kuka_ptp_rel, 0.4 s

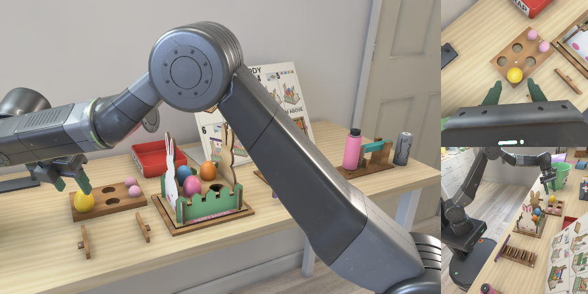R joints -51 54 51 -27 75 95, 603 415 867, 35 -27 -90, -61 -79 0, 56. Torso joints 309. Base. Camera -161 417 1269, 83 -39 -40, -43 -90 1

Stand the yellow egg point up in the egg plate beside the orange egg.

PTP_REL {A1 1.41, A2 2.05, A3 1.70, A4 -0.59, A5 -3.96, A6 0.55}
